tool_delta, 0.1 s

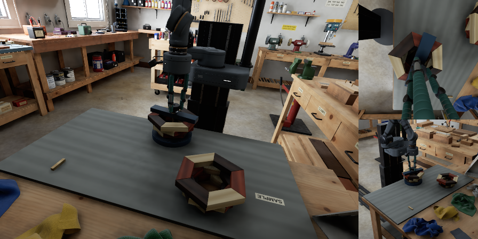R 3 303 686, 0 100 0, 61 0 -80, 42. Base. Camera 459, 4 47 88, 100 -8 0

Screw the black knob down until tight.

R500500500500500500492
